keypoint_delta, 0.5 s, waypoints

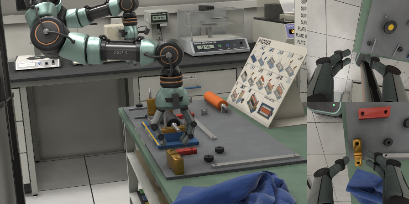R 33 416 1313, 0 100 0, 97 0 24, 40, tips 0 -29 146, 12 27 147, -12 27 147. L -103 315 2098, 0 100 0, 35 0 -94, 34, tips 0 26 145, 12 -25 147, -12 -25 146. Base. Camera 1332, -1 23 97, 100 5 0

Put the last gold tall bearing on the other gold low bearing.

R499546501496500498505499501t500500500i500501500m500501500 L501500498499501503500500503t500499500i500500500m500500500 B500500500
